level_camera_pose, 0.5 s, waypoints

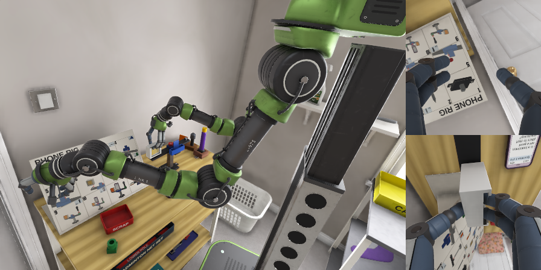R -175 572 909, -16 96 -25, 78 -3 -62, 17, tips 0 -17 144, 12 17 146, -12 17 146. L -412 511 487, -48 83 27, -83 -34 -45, 62, tips 0 40 146, 12 -39 147, -12 -39 147. Base. Camera 776, 6 47 88, 99 -13 0
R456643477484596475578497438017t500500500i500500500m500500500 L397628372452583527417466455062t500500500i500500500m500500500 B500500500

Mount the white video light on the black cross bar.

R456647477485596477578497438002t500528486i500475489m500475489 L397628372452584526417467455062
